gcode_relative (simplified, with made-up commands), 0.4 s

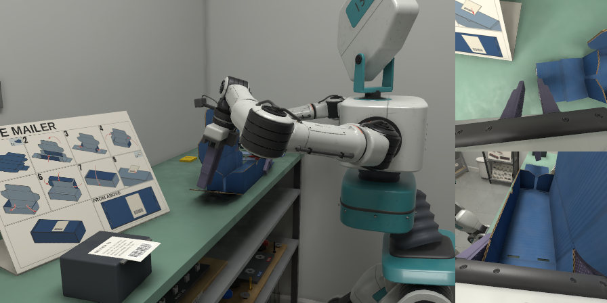R 488 -161 880, -1 82 -57, 100 1 0, 124. L 474 237 940, 33 1 -94, 4 -100 0, 30. Base. Camera 20 1237 1249, 35 -91 -20, -93 -36 -1

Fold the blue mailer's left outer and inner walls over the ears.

T1 G91 G1 X0.0 Y0.0 Z0.0 A0.0 B0.0 C0.0 S123.0
T2 G91 G1 X-0.4 Y0.2 Z-1.1 A-0.1 B0.1 C0.0 S0.1
